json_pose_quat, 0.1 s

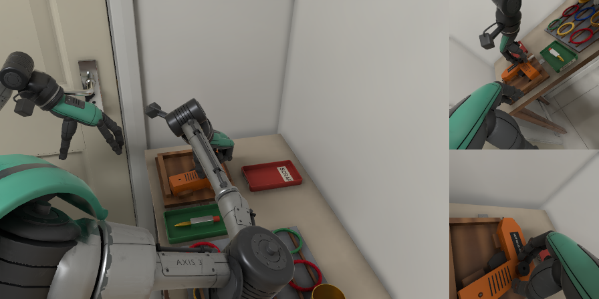R 561 -101 60, -2 0 -100, 100 0 -2, 32, tips 15 23 125, 24 69 125, 6 70 126, -10 41 65, -22 39 59. L 392 96 129, 0 0 -100, -73 69 0, 96, tips 15 12 123, 21 -106 124, 4 -106 125, -13 -107 122, -28 -104 102. Base. Camera -71 -519 659, 70 41 -58, 53 -85 3
{"right": {"position": [0.561, -0.101, 0.060], "rotation": [0.007, -0.708, -0.706, 0.005], "gripper": 0.032, "thumb": [0.015, 0.023, 0.125], "index": [0.024, 0.069, 0.125], "middle": [0.006, 0.070, 0.126], "ring": [-0.010, 0.041, 0.065], "little": [-0.022, 0.039, 0.059]}, "left": {"position": [0.392, 0.096, 0.129], "rotation": [0.000, 0.395, -0.918, -0.001], "gripper": 0.096, "thumb": [0.015, 0.012, 0.123], "index": [0.021, -0.106, 0.124], "middle": [0.004, -0.106, 0.125], "ring": [-0.013, -0.107, 0.122], "little": [-0.028, -0.104, 0.102]}, "base": [0.000, 0.000, 0.000]}

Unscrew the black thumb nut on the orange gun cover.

{"right": {"position": [0.563, -0.101, 0.059], "rotation": [0.002, -0.865, -0.502, 0.008], "gripper": 0.023, "thumb": [0.015, 0.030, 0.124], "index": [0.024, 0.065, 0.125], "middle": [0.006, 0.064, 0.125], "ring": [-0.010, 0.040, 0.066]}}
